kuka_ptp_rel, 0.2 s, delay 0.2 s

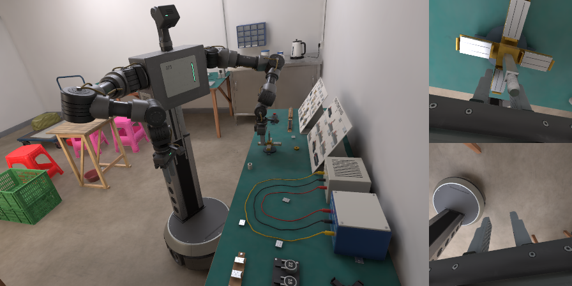R joints 97 51 -115 124 -71 -7 -54, 414 -333 217, 0 0 -100, 56 -83 0, 33. L joints 72 50 -117 114 -56 -26 -1, 365 336 57, 0 0 -100, 51 -86 0, 28. Torso joints 876. Base. Camera 1200 -705 780, -69 55 -46, 67 73 -13

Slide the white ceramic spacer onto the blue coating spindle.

R: PTP_REL {A1 -0.04, A2 0.00, A3 -0.01, A4 -0.10, A5 0.03, A6 0.01, A7 -0.09}
L: PTP_REL {A1 1.41, A2 0.28, A3 0.36, A4 1.48, A5 -1.70, A6 0.57, A7 1.51}
L: GRIP(39.1)
